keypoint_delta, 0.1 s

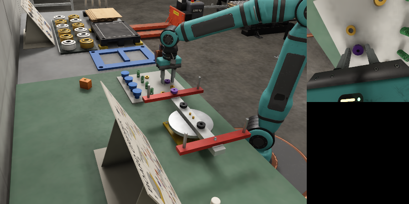R 95 618 1158, 0 100 0, -93 0 -35, 42. Base. Camera 632, 2 54 84, 100 -4 0

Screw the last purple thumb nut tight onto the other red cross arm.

R500500500480500492521500507 B500500500
